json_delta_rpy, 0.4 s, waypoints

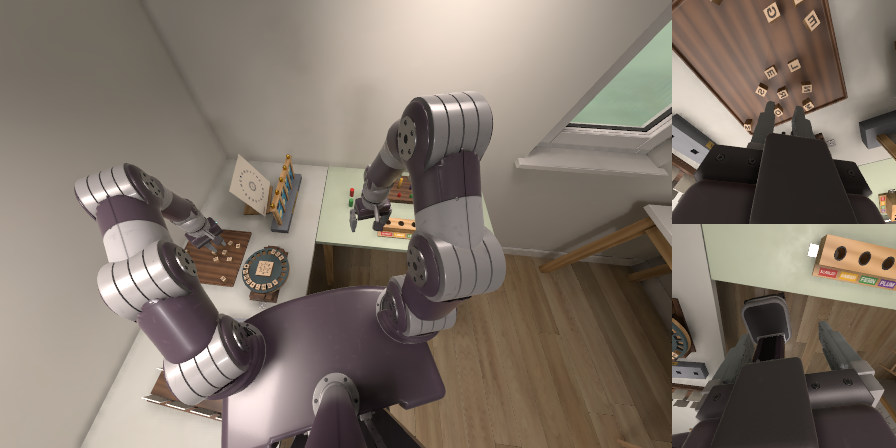R 358 -208 1009, 0 0 -100, 0 -100 0, 94. L 463 329 890, 0 -1 -100, 55 -84 1, 27. Base. Camera 9 -15 1647, 50 -12 -86, -23 -97 0

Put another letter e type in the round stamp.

{"right": {"position": {"x": -0.1, "y": -0.1, "z": 0.0}}, "left": {"position": {"x": 13.3, "y": 37.8, "z": -20.9}, "rotation": {"roll": 0.4, "pitch": 0.3, "yaw": 30.4}}, "base": {"forward": 0.0, "left": 0.2, "turn_left": 0.0}}
